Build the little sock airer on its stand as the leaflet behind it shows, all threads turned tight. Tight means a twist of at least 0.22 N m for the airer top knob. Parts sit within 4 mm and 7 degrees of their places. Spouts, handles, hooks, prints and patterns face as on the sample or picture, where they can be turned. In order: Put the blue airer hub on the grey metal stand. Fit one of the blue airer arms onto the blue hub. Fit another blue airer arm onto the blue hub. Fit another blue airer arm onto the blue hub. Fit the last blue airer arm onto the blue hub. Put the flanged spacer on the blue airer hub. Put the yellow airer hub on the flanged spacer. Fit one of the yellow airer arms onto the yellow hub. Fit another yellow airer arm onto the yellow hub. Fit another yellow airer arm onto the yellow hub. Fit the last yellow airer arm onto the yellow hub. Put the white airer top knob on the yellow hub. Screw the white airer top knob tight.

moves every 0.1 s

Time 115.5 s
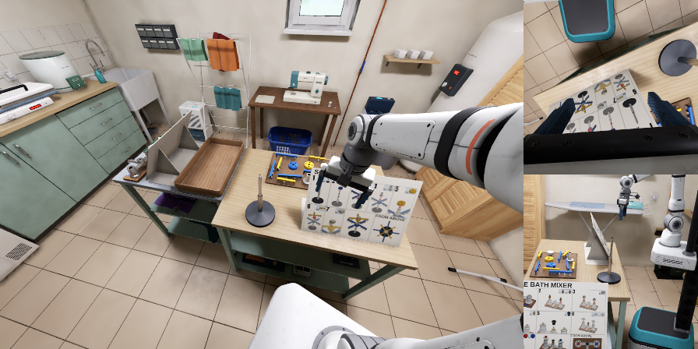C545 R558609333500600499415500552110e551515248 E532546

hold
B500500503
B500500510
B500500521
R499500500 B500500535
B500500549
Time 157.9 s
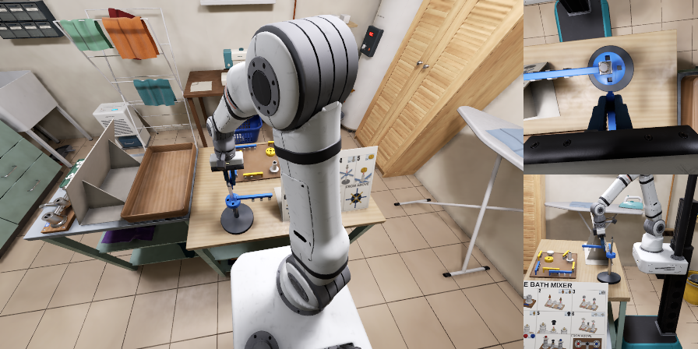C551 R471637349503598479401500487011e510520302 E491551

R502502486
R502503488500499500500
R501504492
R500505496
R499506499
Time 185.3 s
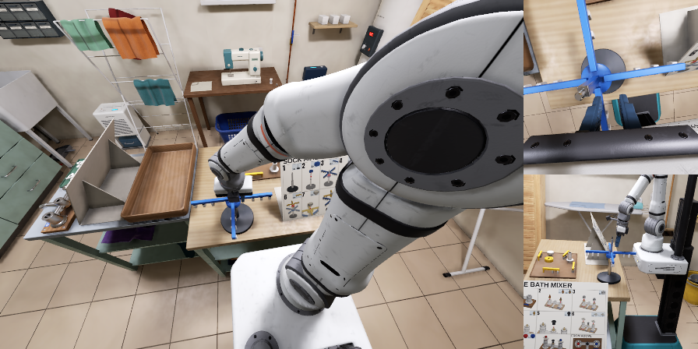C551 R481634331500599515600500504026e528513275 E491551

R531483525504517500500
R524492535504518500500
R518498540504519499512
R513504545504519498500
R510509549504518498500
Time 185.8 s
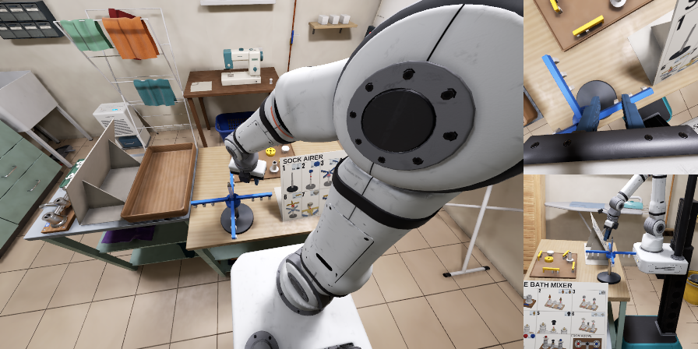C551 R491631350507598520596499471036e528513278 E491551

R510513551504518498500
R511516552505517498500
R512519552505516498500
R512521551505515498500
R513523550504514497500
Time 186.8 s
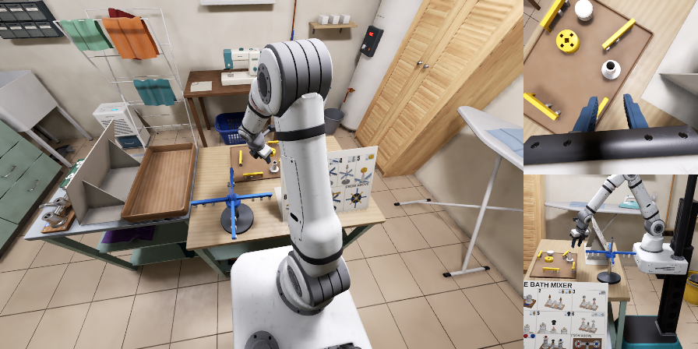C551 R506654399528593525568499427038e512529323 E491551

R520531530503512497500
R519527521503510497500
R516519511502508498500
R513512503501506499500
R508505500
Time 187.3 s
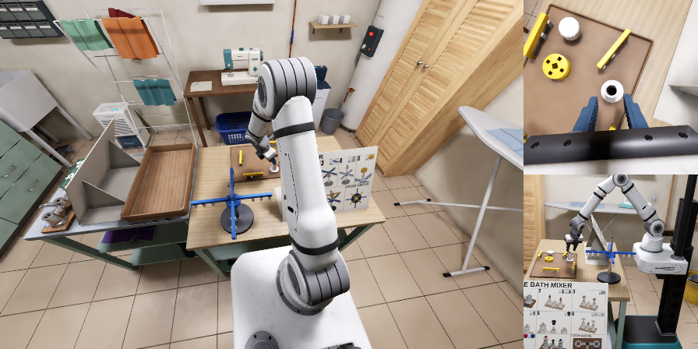C551 R514665406535591523556499417038e512539336 E491551

hold
hold
hold
hold
R503510502500499499500
R506520504500498499500
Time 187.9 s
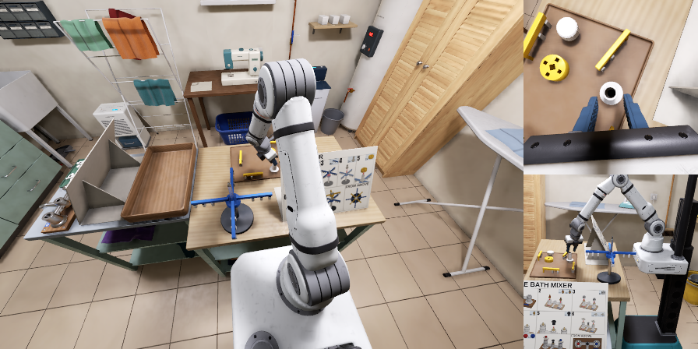C551 R515667407535591523557499418038e512540338 E491551

R509527506500498500500
R509527507501498500500
R508523505501498500500
R505517504500498500500
R503509502
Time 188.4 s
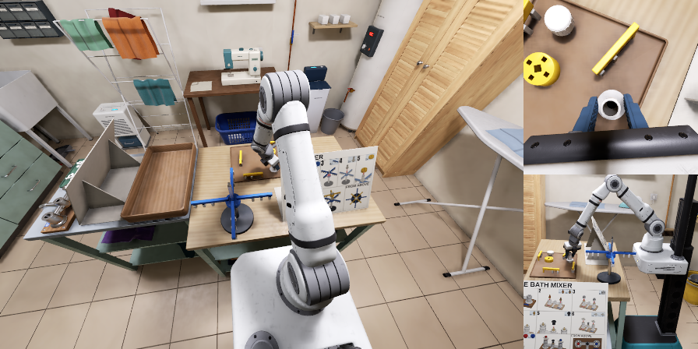C551 R519679410535591525560499420038e512548345 E491551

hold
hold
R500500500500500500462
hold
hold
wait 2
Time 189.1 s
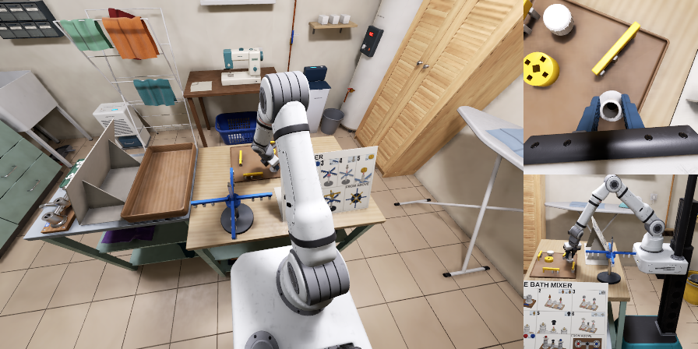C551 R519679410534591525560499420026e512548346 E491551

hold
hold
hold
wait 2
R500488500
R499476498
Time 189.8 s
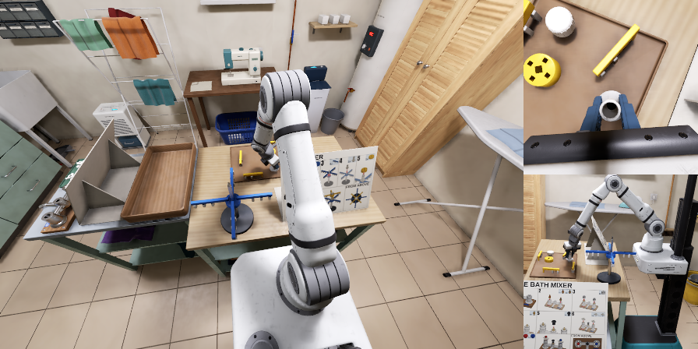C551 R519676410534591525560499420024e513547345 E491551

R493465491501504500500
R486462483500509500500
R478462475500514500500
R473465469500517500500
R470467465500519500500
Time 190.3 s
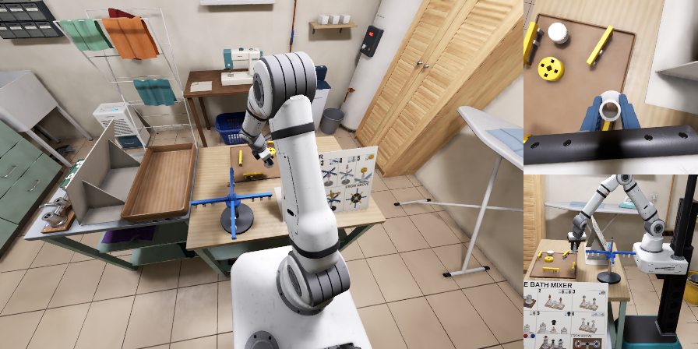C551 R509658398539590518542500409024e510536332 E491551

R469467465499519500500
R469467465499519500500
R469466466499519500500
R469466466499519500500
R469465467500518500500
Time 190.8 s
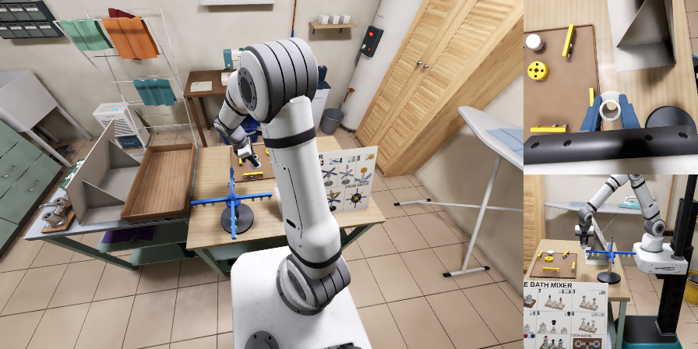C551 R494640380543590504510500400024e505528318 E491551

R469465467500518500500
R470464467500517500500
R471464467499517500500
R471463468499517501500
R472463467499517500500
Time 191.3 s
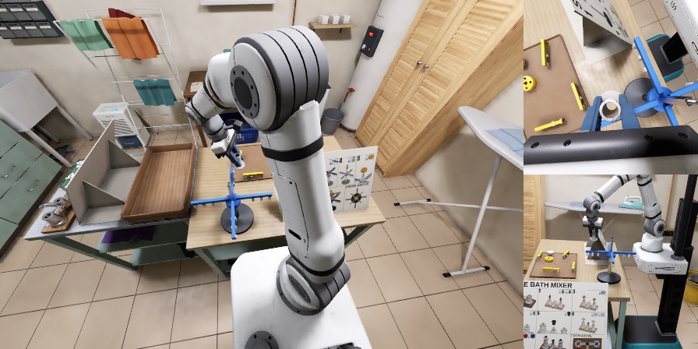C551 R478621364542590491480500402024e505523307 E491551

R474463467500517500500
R479468469500515500500
R485474473500513500500
R492483479499510500500
R497491485499507500500
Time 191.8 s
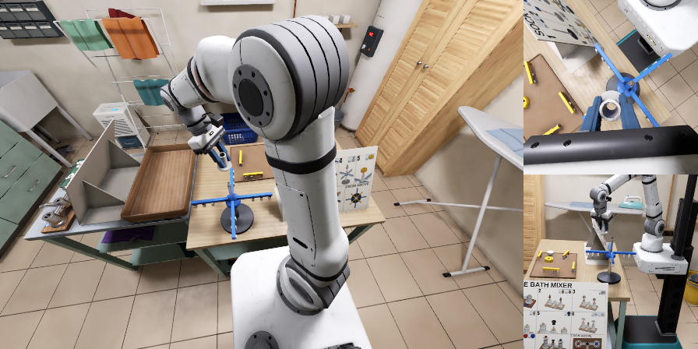C551 R470608350539590482458500409024e507520298 E491551

R499496492
hold
R500500500
hold
hold
hold
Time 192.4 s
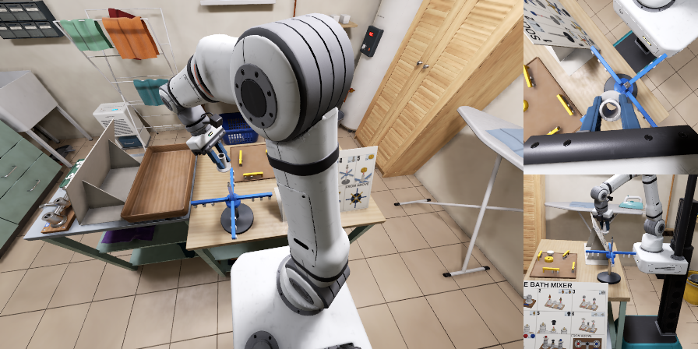C551 R470608348539590481457500410024e507519297 E491551

R503501493
R505502486
R508502479
R508502477
R507502480
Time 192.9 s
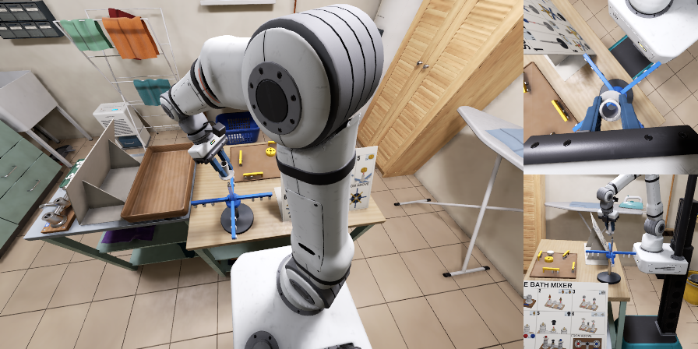C551 R473609340539590481457500410024e511517293 E491551

R505502486
R503505492
R501508496
R500511499
R500512500
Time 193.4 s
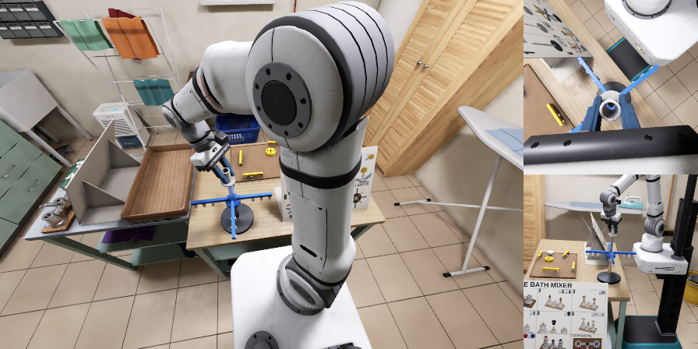C551 R474613337539590481457500410024e512517291 E491551

R500512500
R500510500
R500507500
hold
hold
hold
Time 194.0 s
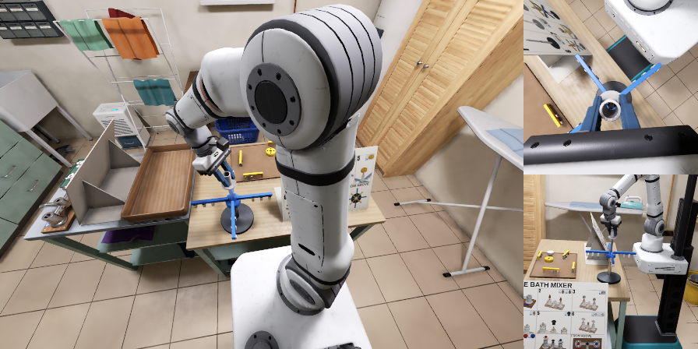C551 R474616337539590481457500410024e510517292 E491551

R500508500
R500517500
R500525500
R500528500
R500530500
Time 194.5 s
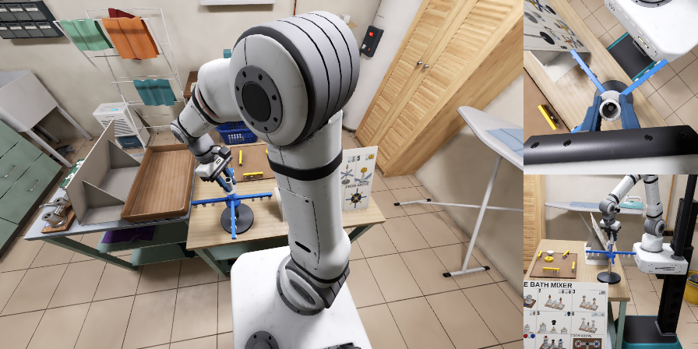C551 R474624337539590481457500410024e507519296 E491551

R500528500
R500524500
R500518500
R500513500
R500510500
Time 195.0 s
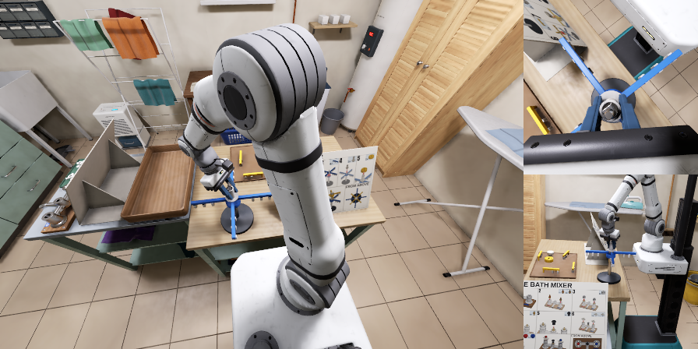C551 R474637337539590481457500410024e502522300 E491551

R500506500
hold
hold
R500502500
R500501500500500501510
hold
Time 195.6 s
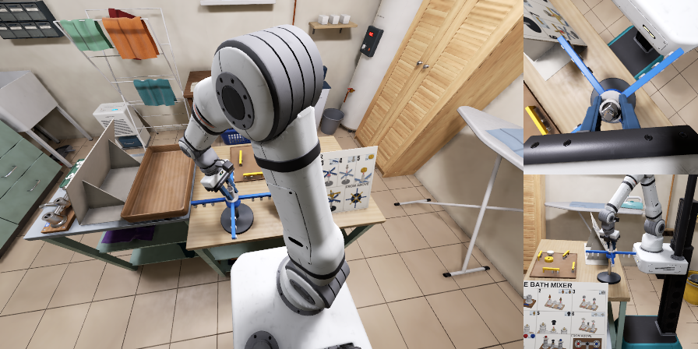C551 R474638337538590481457499410026e501522301 E491551

hold
hold
R499497500501500500513
R496489502
R492480504
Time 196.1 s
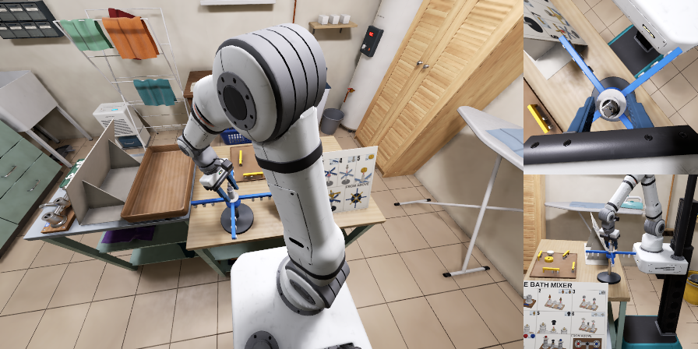C551 R473635337538591482457500410047e502522300 E491551

R487469506
R485463511
R490469525
R498482540499499499500
R507500549
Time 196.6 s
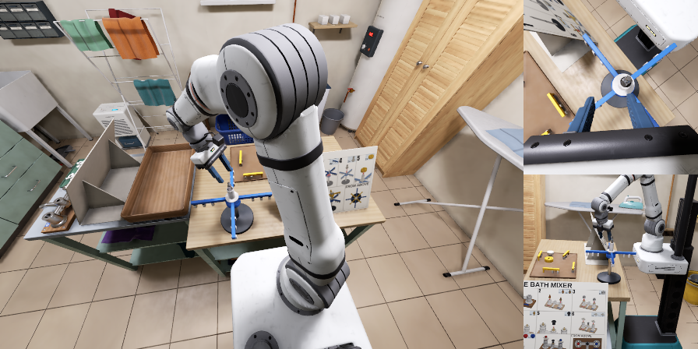C551 R469622350539590482458500409047e503522301 E491551

R513513551499499499524
R518520550
R519523549500499499500
R519524548
R519525547500499498500
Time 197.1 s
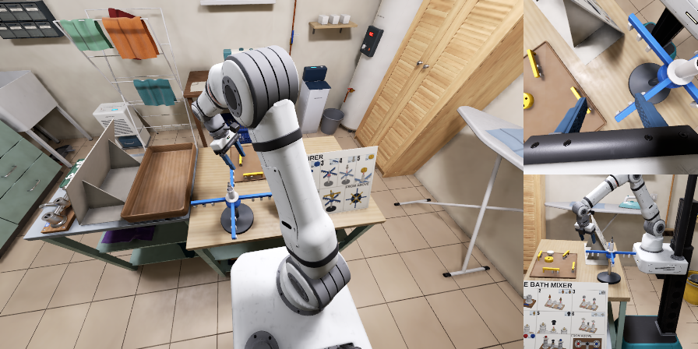C551 R478632375540589481459499409071e499531319 E491551

R520525547
R520526547500498499500
R520526547500497499500
R520526547501496499500
R520526547501496499500
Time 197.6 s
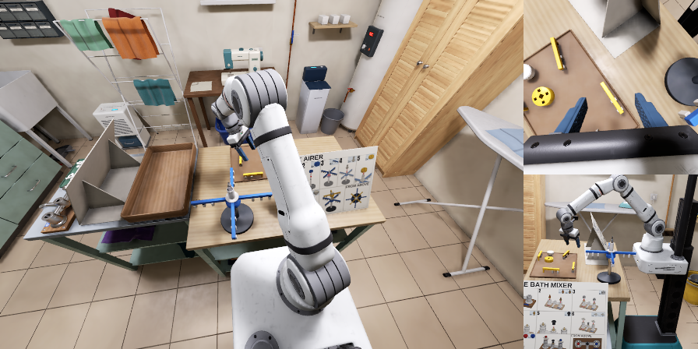C551 R488645400543588482462499407071e499545337 E491551

R521525547500495499500
R521525547500494498500
R521526547500493498500
R521526546501493499500
R521526546501494499500
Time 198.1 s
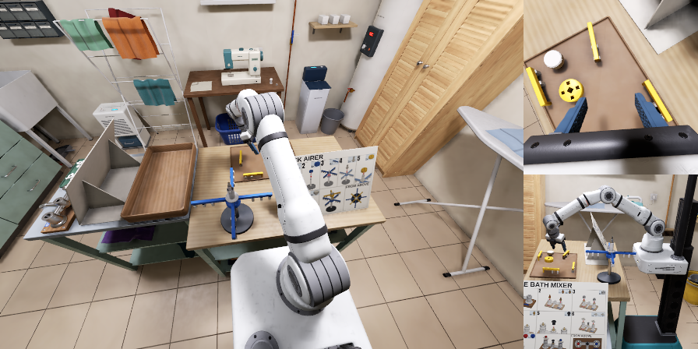C551 R499659424546587486472499404071e501563353 E491551

R521526546500494499500
R521527544500494499500
R520526537501494499500
R517523529501496499500
R512518518500497499500
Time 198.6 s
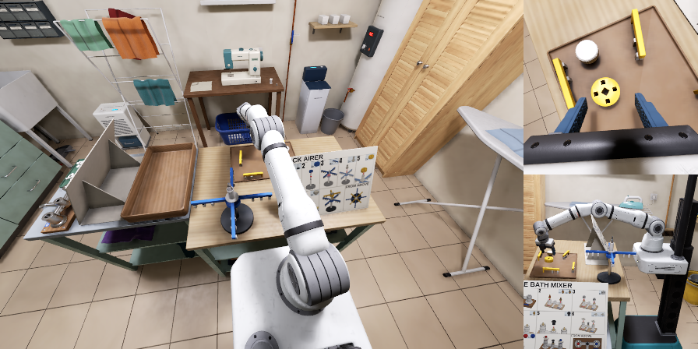C551 R509671443549587489480499402071e504587365 E491551

R508514510
R504507503
hold
hold
hold
hold
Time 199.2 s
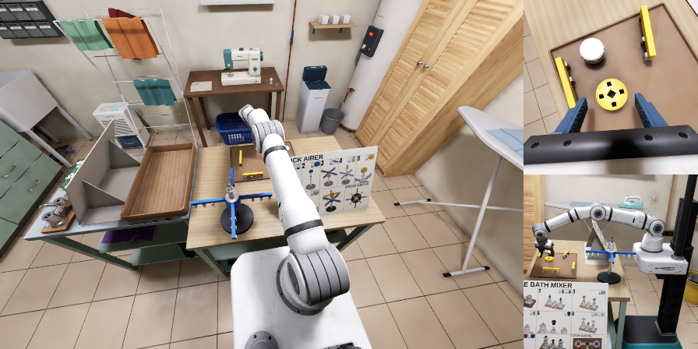C551 R510674444549586490481499402071e505592366 E491551

R503507499
R507514498
R509520498
R510520498501499500500
R508517498
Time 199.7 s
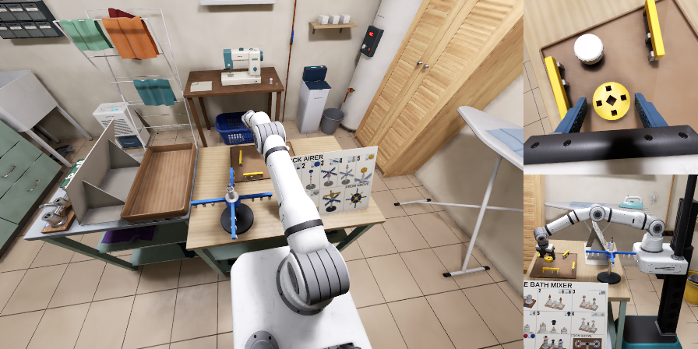C551 R514682443550586490482500402071e507594367 E491551

R506511498
R503506499
hold
hold
R500499500500500500460
R500499500500500500460
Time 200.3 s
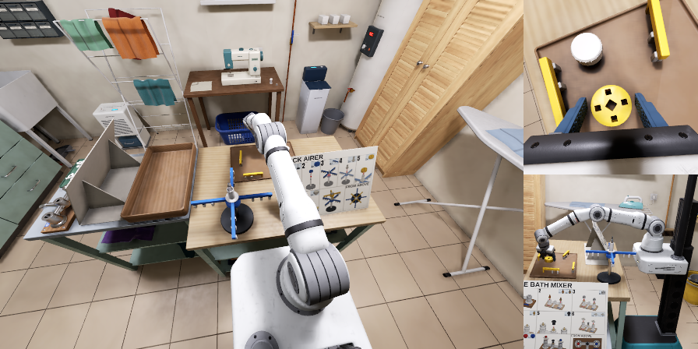C551 R515684443550586491482500402071e507594367 E491551

R500500500500500500460
R500500500500500500460
R500500500500500500460
R500500500500500500490
R500500500500500500490
R500500500500500500490
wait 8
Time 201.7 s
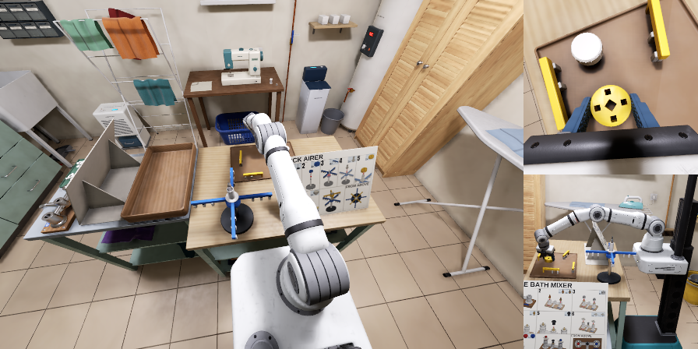C551 R515685443550586491482500402057e507595367 E491551

R500488499
R499476498
R496463489
R491460477
R486460466
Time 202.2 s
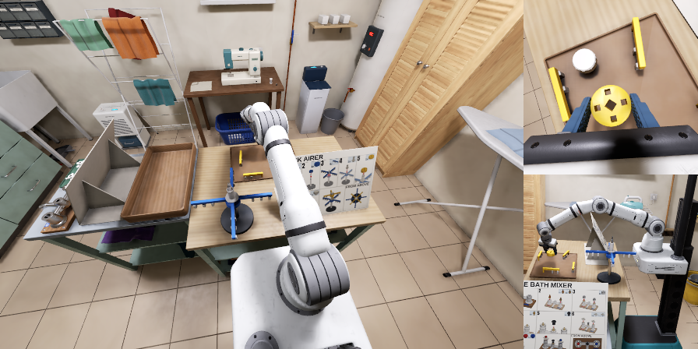C551 R512670437550586491482500402057e507581363 E491551

R482464459
R480467455
R479469454499501500500
R479469454499503500500
R478469454499506500500
